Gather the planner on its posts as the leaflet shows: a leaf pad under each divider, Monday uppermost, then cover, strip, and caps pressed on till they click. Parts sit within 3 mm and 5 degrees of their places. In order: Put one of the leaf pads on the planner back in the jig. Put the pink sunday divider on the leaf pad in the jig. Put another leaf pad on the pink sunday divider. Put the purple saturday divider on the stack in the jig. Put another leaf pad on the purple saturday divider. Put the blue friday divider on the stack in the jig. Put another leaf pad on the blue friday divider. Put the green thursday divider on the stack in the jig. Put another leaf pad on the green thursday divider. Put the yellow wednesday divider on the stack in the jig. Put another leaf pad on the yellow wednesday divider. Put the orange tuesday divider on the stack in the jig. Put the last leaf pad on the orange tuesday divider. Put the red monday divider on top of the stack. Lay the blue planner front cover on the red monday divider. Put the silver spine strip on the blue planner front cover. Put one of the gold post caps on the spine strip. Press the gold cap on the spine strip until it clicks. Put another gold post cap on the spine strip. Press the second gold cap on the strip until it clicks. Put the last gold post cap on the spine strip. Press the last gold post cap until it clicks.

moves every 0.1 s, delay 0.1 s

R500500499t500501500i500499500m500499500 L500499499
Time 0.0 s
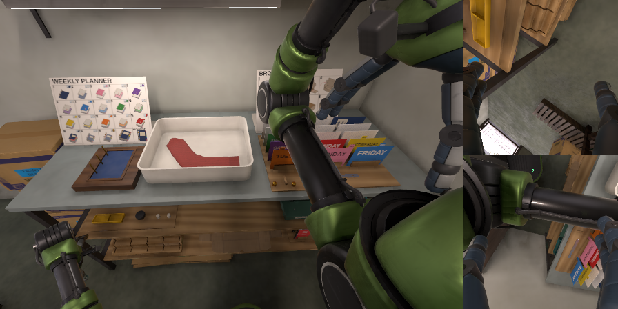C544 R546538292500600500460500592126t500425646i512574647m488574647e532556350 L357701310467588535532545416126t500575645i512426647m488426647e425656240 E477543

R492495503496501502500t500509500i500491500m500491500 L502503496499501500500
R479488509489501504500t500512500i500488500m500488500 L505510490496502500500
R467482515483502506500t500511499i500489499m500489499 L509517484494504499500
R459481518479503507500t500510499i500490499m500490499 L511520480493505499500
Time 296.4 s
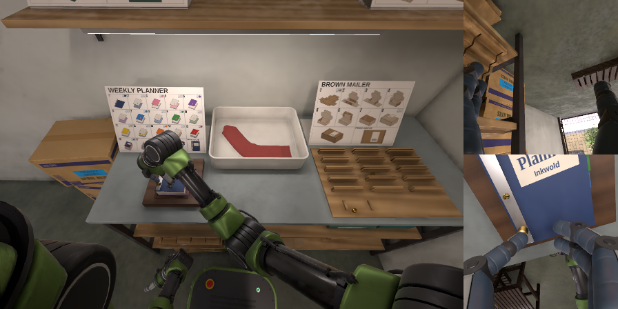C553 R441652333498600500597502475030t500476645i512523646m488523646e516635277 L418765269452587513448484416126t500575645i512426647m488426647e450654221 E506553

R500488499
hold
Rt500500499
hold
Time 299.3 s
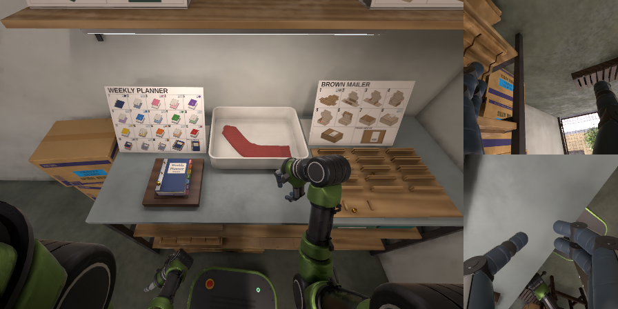C553 R555650324500600501556501417030t500476645i512523646m488523646e562657249 L417765269452587513448484416126t500575645i512426647m488426647e450654221 E506553

R570499492498508499500
R569500492499509499500
R569501492499509499500
R569504492500509499500
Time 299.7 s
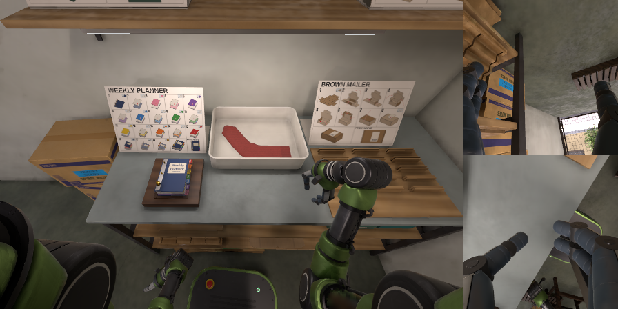C553 R578650321500600499547500412030t500476645i512523646m488523646e566656250 L417765269452587513448484416126t500575645i512426647m488426647e450654221 E506553

R569508492500508499500
R568512492500508499500
R566516492500508499500
R563520492500509499500
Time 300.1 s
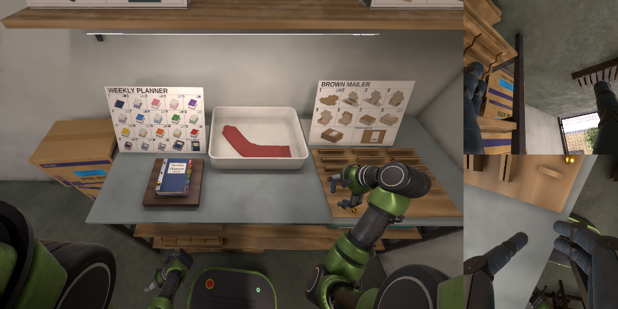C553 R601653319499600499538500408030t500476645i512523646m488523646e571656251 L417765269452587513448484416126t500575645i512426647m488426647e450654221 E506553

R559524492501509499500
R548528493501508499500
R534528495501507499500
R519521497
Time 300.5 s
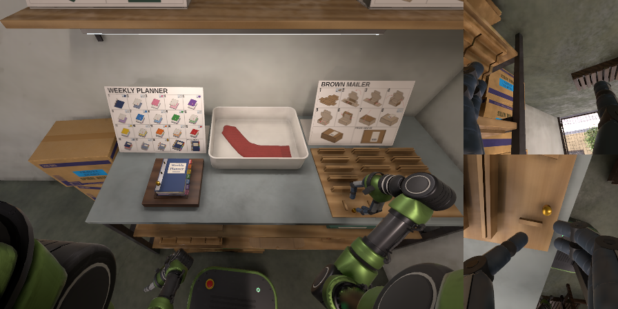C553 R620661317499600500529500404030t500476645i512523646m488523646e576655251 L417765269452587513448484416126t500575645i512426647m488426647e450654221 E506553

hold
hold
hold
hold
hold
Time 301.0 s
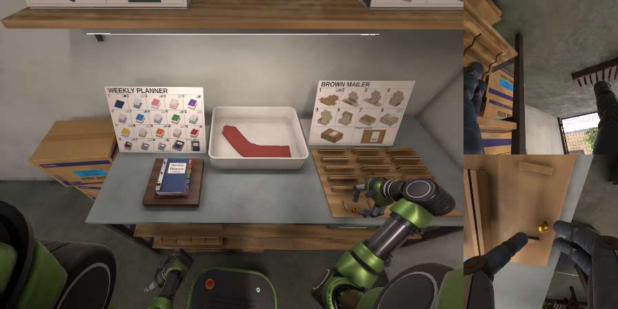C553 R624665316500600500527500404030t500476645i512523646m488523646e575656249 L417765269452587513448484416126t500575645i512426647m488426647e450654221 E506553

hold
R498499500
hold
hold
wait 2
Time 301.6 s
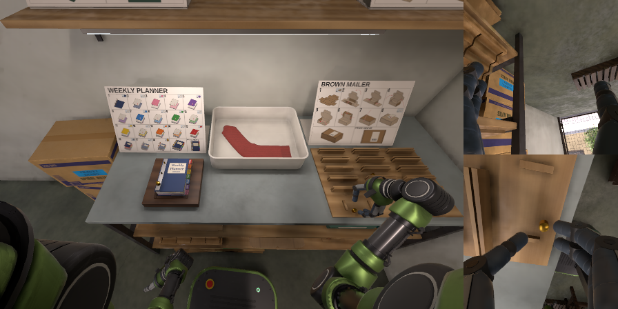C553 R623665316500600500527500404030t500476645i512523646m488523646e575656249 L417765269452587513448484416126t500575645i512426647m488426647e450654221 E506553

R499504498t500504500i500496500m500495500
R498510497
R498517497t500504500i500496500
R499520498t500504500i500496500m500495500
R500517499500501500500t500504500i500496500m500495500
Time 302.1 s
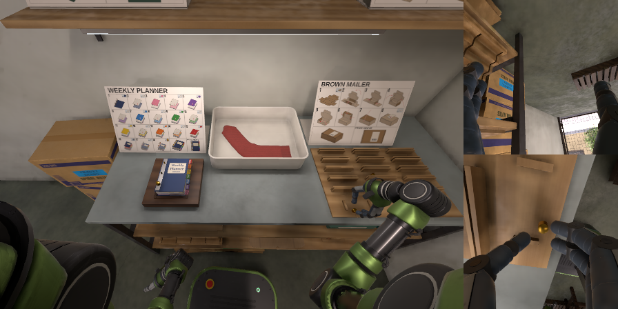C553 R623668316500600500527500404022t500480645i512519646m488519646e574656248 L417765269452587513448484416126t500575645i512426647m488426647e450654221 E506553

R500512499t500504500i500496500m500495500
R499506499t500504500i500496500m500495500
R499503499t500504500i500496500m500495500
Rt500504500i500496500m500495500
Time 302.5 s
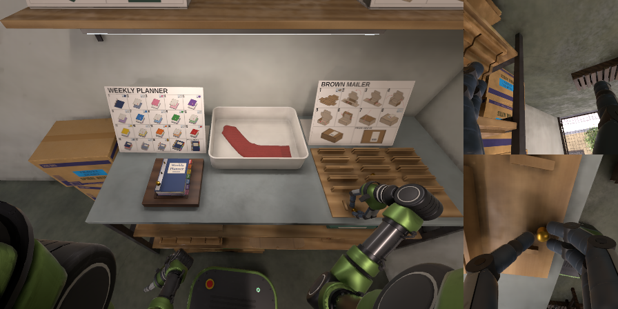C553 R623673316500600500526500403012t500484645i512515646m488513647e572656246 L417765269452587513448484416126t500575645i512426647m488426647e450654221 E506553

R500498500t500504500i500496500m500495500
R500489499t500499500i500498500m500495500
R499479500t500502499m500498499
R491470501500498500500t500506497i500496498m500497498
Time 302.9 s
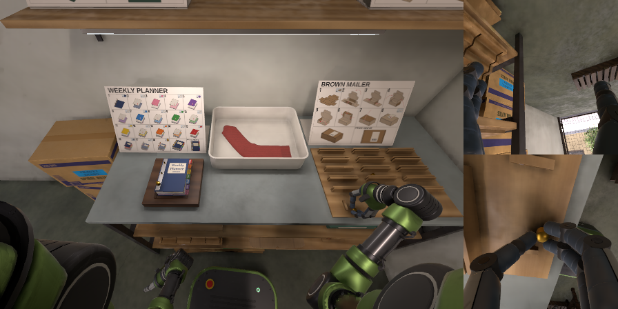C553 R623673316500600500526500403007t500487646i512512647m488509647e572656246 L417765269452587513448484416126t500575645i512426647m488426647e450654221 E506553

R481465503500497499500t500509497i500495498m500497498
R464468506501495499500t500506498i500496498
R449472509502494498500i500495498
R438479511502493499500m500496498
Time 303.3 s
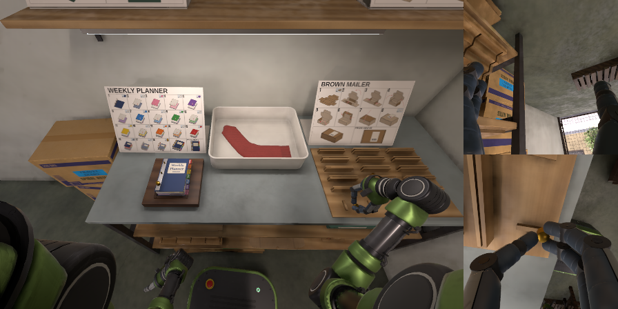C553 R618662317501600500529500404004t500489645i512512646m488508646e573656249 L417765269452587513448484416126t500575645i512426647m488426647e450654221 E506553

R434482512502493499500t500506498i500494498m500495498
R432485512502493499500i500493498
R432486512502493499500t500507497i500493497m500495498
R432488511503493499500i500492497
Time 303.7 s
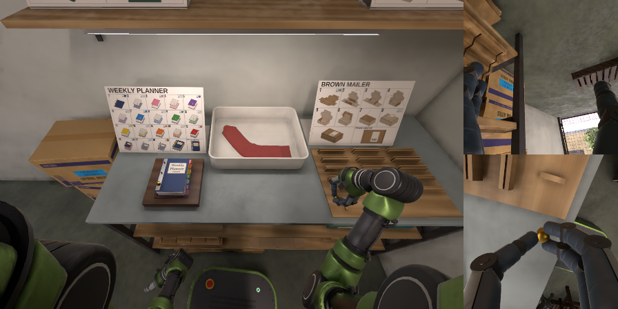C553 R597656321503600503536502407004t500489645i512512646m488508646e568657247 L417765269452587513448484416126t500575645i512426647m488426647e450654221 E506553

R432490511503493499500
R432492512503493498500
R431494512503492498500
R431497511503492498500
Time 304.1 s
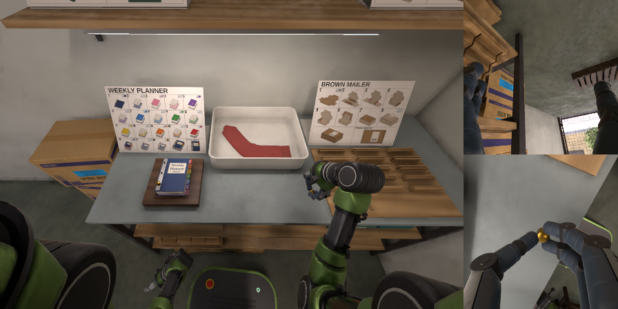C553 R574652325505600506544503410003t500489644i512511646m488508646e564657246 L417765269452587513448484416126t500575645i512426647m488426647e450654221 E506553

R431498511504493499500
R431499511504493499500
R431499510504493499500
R431499510503493498500
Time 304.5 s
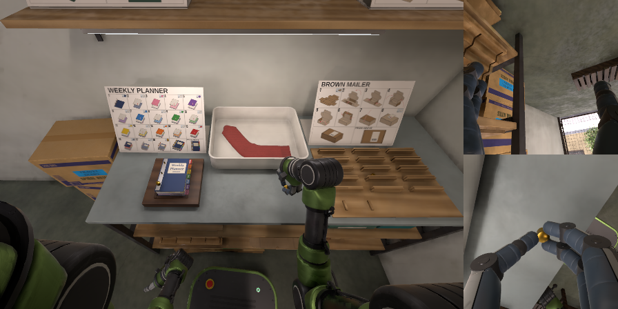C553 R551652329507599510551505414003t500489644i512511646m488508646e561657247 L417765269452587513448484416126t500575645i512426647m488426647e450654221 E506553

R431498510503493498500
R431497510503492499500
R431495510503492499500
R431495510503492499500
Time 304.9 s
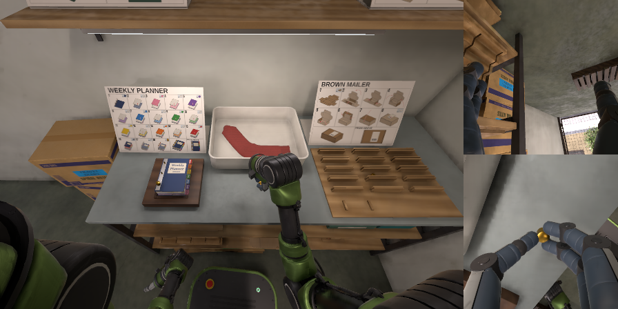C553 R528651333509599514558506419003t500489644i512511646m488508646e556656252 L417765269452587513448484416126t500575645i512426647m488426647e450654221 E506553

R431495510503492499500
R431495510502492499500
R432495510501492499500
R432496510500492500500
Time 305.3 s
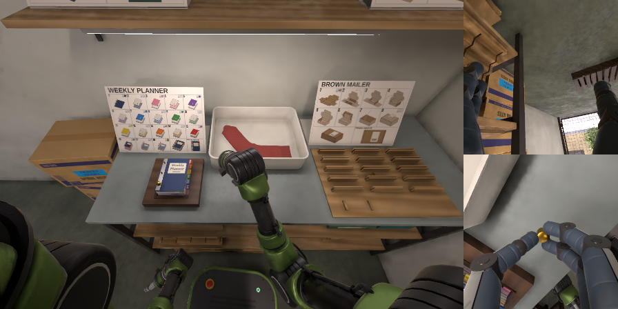C553 R504650336509598518566507425003t500489644i512511646m488508646e546653259 L418765269452587513448484416126t500575645i512426647m488426647e450654221 E506553

R432497510499491500500
R432497510498490501500
R432497509497489501500
R432497509495488501500
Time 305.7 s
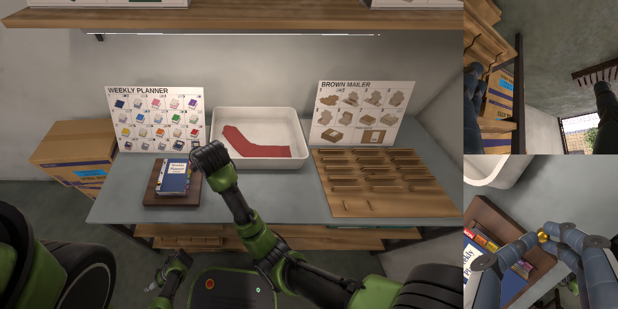C553 R481649340509598517573505432003t500489644i512511646m488508646e534648267 L418765269452587513448484416126t500575645i512426647m488426647e450654221 E506553

R432498509494487501500
R432498510493487501500
R433499510492486502500
R437501510491485502500
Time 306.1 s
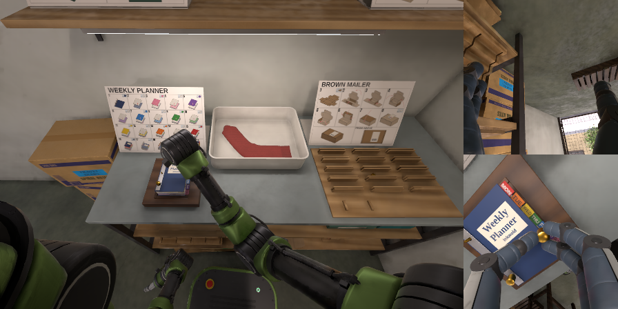C553 R458648343507599512582501443003t500489644i512511646m488508646e521639275 L418765269452587513448484416126t500575645i512426647m488426647e450654221 E506553

R443504509491484502500
R457506506492485502500
R472508504493488502500
R487506502495492502500
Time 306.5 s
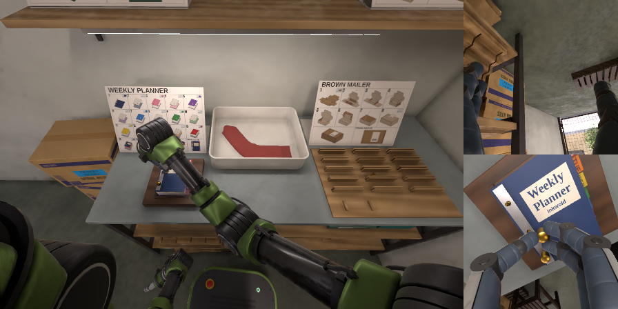C553 R438650346505600503591496458003t500489644i512511646m488508646e510626283 L418765269452587513448484416126t500575645i512426647m488426647e450654220 E506553

hold
hold
hold
hold
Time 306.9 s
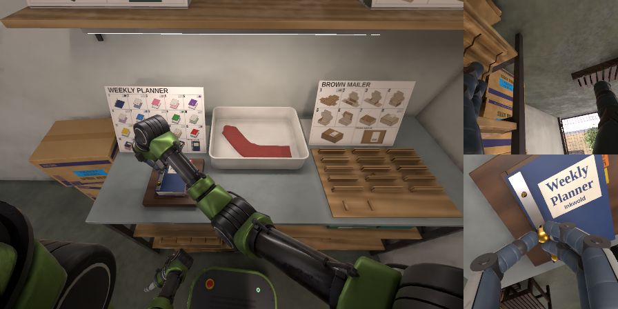C553 R434651346504600498593496465003t500489644i512511646m488508646e509623286 L418765269452587513448484416126t500575645i512426647m488426647e450654220 E506553

hold
hold
R502499499
hold
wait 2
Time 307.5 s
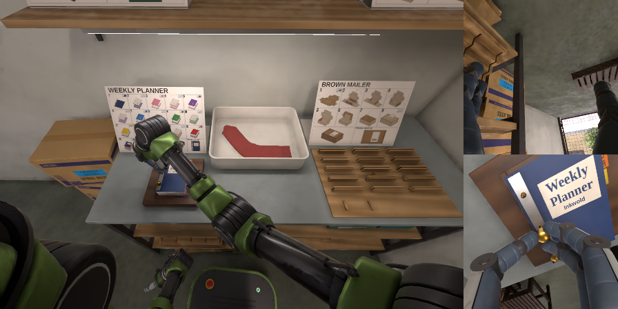C553 R434651347503600498593496465003t500489644i512511646m488508646e509623286 L418765269452587513448484416126t500575645i512426647m488426647e450654220 E506553

R500502499
R499504498501500501500
R499507498t500506498i500491496
R500508498
R501506499
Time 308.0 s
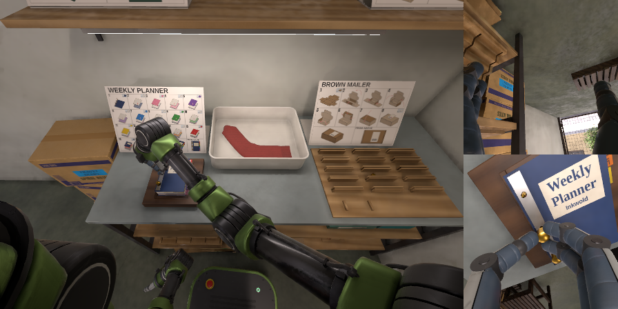C553 R434653346503600499594497465003t500489645i512511646m488508646e509624285 L418765269452587513448484416126t500575645i512426647m488426647e450654220 E506553

hold
hold
hold
R501500499t500505498i500494498m500496499
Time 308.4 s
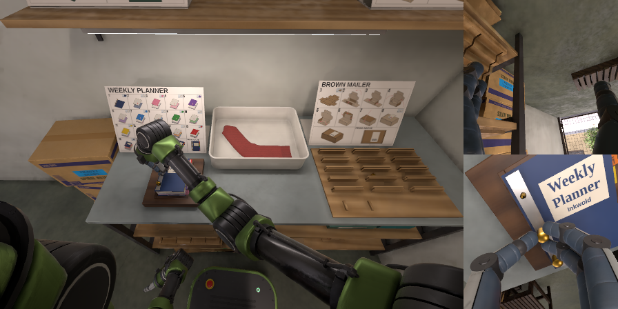C553 R434655346503600499594497465003t500489645i512511646m488508646e510625285 L418765269452587513448484416126t500575645i512426647m488426647e450654220 E506553

Rt500502499i500498499m500499499
R501498499t500499500i500501500m500501500
R501494499t500498500i500502500m500502500
R504489498501500501500t500497500i500503500m500503500
R507485497501500502500t500496500i500504500m500505500
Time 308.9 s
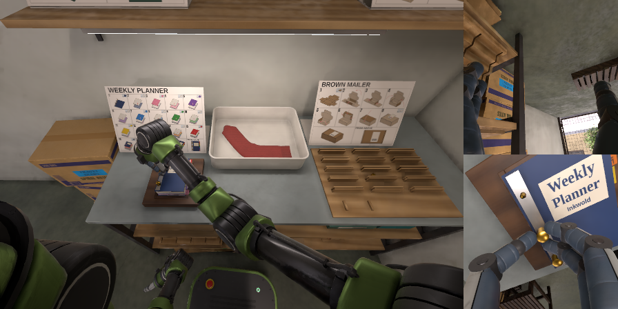C553 R434654346503600499594497465007t500486645i512513646m488509646e510625285 L418765269452587513448484416126t500575645i512426647m488426647e450654220 E506553

R514487495t500490500i500511500m500514500
R519492493i500508500m500512500
R518499493
R513502495
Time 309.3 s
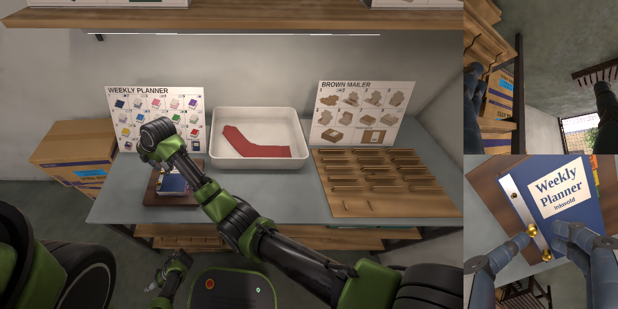C553 R439650345501600500594499465027t500477645i512522646m488521646e512627284 L418765269452587513448484416126t500575645i512426647m488426647e450654220 E506553

R507505497
R503506498
R502508498
R502508498
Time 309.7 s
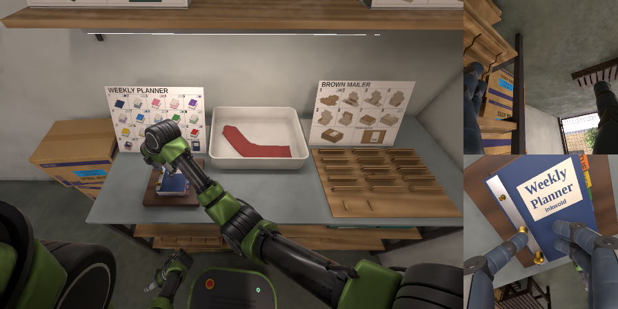C553 R441652344501600500594499465029t500476645i512522646m488523646e514630283 L418765269452587513448484416126t500575645i512426647m488426647e450654220 E506553

R503509498t500499501
R503509498
hold
R502507498499499499500
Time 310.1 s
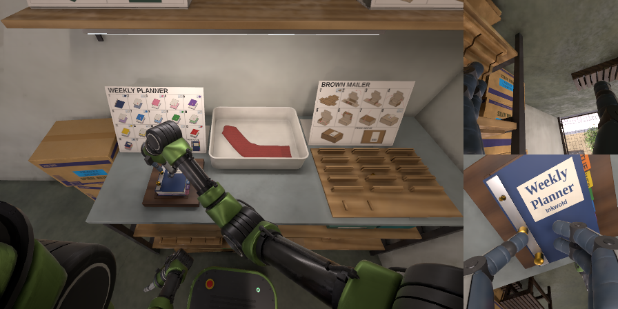C553 R440652345499600501594501465029t500476645i512522646m488523646e514630283 L418765269452587513448484416126t500575645i512426647m488426647e450654221 E506553

R502502499t500499502
R501496499
R500491499
R500488499t500499501
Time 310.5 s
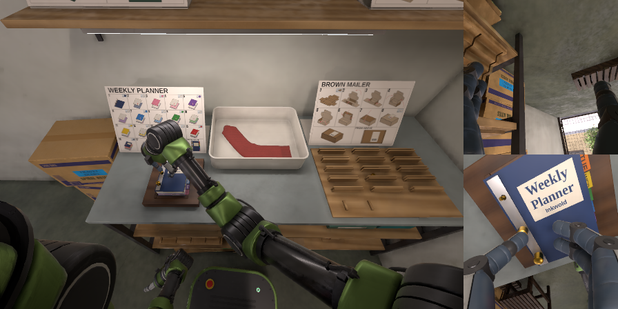C553 R441652344500600500594500465029t500476646i512522646m488523646e514630283 L418765269452587513448484416126t500575645i512426647m488426647e450654221 E506553

R500489499
Rt500500499
hold
hold
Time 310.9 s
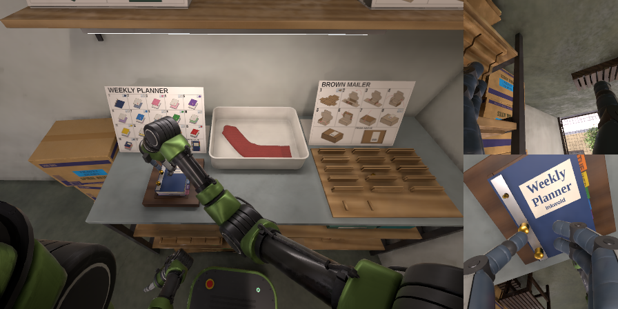C553 R441649344500600500594500465030t500475646i512522646m488523646e514629283 L418765269452587513448484416126t500575645i512426647m488426647e450654220 E506553

R501499499
hold
R512496499501501499500t500492500i500509501m500509501
R532492499503502498500t500483500i500518500m500517500
R552489499505503497500t500484500i500517500m500517500
R565489499506503497500m500511500
